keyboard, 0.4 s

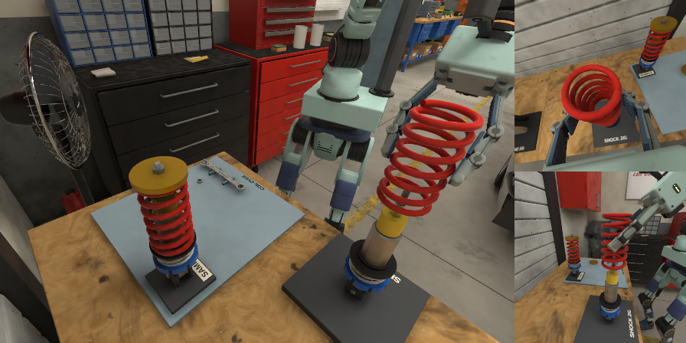R 244 190 310, -47 74 -48, -71 1 70, 80. Base. Camera 552, 3 59 81, 100 -5 0

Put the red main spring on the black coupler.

> f74 s1 x9
